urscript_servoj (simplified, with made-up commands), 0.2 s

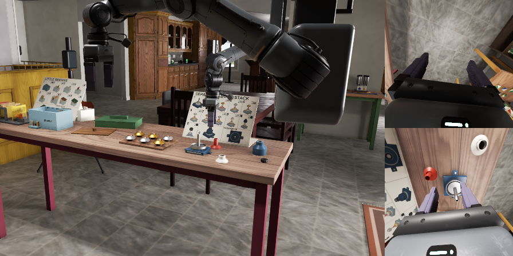R joints -32 114 15 122 -64 8 134, 366 -418 147, 0 0 -100, 0 100 0, 54. L joints 126 0 -139 50 -81 57 128, 624 150 372, 0 0 -100, 0 100 0, 94. Torso joints 601. Base. Camera 104 1050 487, 23 -94 -24, -97 -24 2
right: servoj([-0.5513, 1.9951, 0.2694, 2.1299, -1.1117, 0.1445, 2.3341])
right: rq_move(109)
left: servoj([2.1924, 0.0055, -2.4190, 0.8693, -1.4075, 0.9926, 2.2358])
left: rq_move(0)
set_torso([0.601])
set_base([0.000, 0.000, 0.0000])

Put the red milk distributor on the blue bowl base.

right: servoj([-0.5449, 1.9080, 0.1710, 2.0469, -1.0909, 0.0808, 2.1872])
right: rq_move(152)
left: servoj([2.1925, 0.0049, -2.4198, 0.8690, -1.4077, 0.9930, 2.2355])
